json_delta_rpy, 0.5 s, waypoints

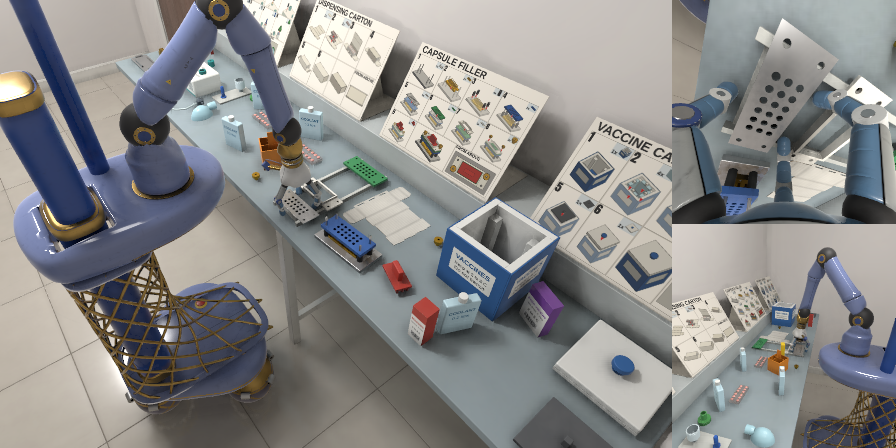R 377 -166 25, 10 -1 -100, 100 1 10, 84, tips 0 -63 146, 38 22 146, -38 22 147. Base. Camera -156 -1031 906, 44 57 -69, 79 -61 0

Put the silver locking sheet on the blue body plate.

{"arm": {"position": {"x": 2.3, "y": 0.3, "z": 0.7}, "rotation": {"roll": 0.0, "pitch": 0.0, "yaw": 0.5}, "thumb": {"thumb_x": 0.0, "thumb_y": -0.3, "thumb_z": -0.3}, "index": {"index_x": -0.4, "index_y": 0.1, "index_z": 0.8}, "middle": {"middle_x": 0.7, "middle_y": -0.2, "middle_z": 0.3}}, "base": {"forward": 0.0, "left": 0.1, "turn_left": 0.0}}
